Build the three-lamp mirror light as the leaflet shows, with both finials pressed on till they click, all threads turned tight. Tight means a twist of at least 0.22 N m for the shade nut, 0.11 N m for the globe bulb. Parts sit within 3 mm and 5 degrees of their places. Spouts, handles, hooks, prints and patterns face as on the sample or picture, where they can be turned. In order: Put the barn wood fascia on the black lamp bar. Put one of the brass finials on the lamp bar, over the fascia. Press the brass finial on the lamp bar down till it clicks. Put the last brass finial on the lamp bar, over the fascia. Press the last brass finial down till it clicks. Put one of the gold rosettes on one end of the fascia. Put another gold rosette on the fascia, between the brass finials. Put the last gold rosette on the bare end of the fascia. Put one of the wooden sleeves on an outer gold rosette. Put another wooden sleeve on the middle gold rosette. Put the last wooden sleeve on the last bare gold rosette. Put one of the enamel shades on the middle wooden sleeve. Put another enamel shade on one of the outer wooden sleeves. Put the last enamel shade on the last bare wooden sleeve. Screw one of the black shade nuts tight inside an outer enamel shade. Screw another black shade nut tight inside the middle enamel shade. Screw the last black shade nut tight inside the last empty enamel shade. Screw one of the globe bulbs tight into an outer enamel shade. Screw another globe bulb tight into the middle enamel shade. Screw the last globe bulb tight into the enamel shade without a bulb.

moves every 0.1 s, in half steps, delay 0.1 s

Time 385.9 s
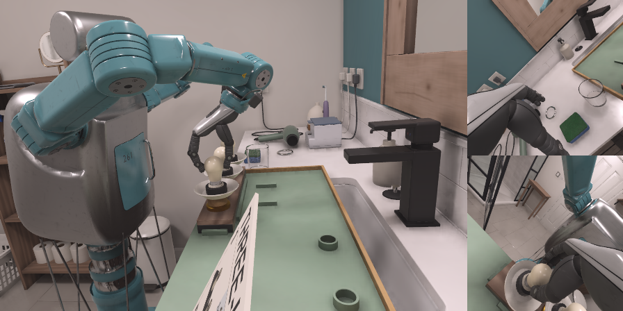C516 R483553418500600500401500515040t515519624i524574626m507574626e456494376 L500536544500600500401500513096t515512623i521394624m504394625e437515603

R500500500500610500500t502517497i499490498m499490497
R500500500500608500500i499490498e441534419
R502500499500608500500
R502500499502610499500
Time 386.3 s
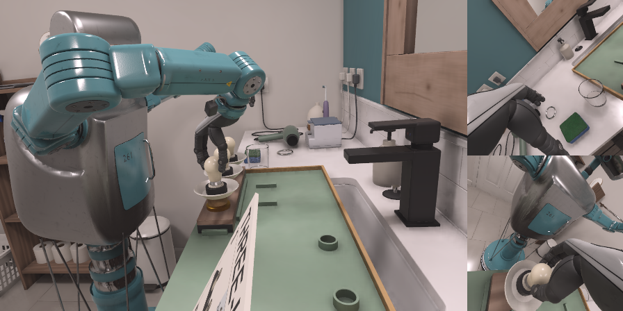C516 R483554418500600499442500582037t515520624i524572625m506572625e446499361 L500536544500600500401500513096t515512623i521394624m504394625e437515603

R499500498502610499500e416496444
R499500498500610500500
R500500500500608500500e426476471
R500500500501596497500
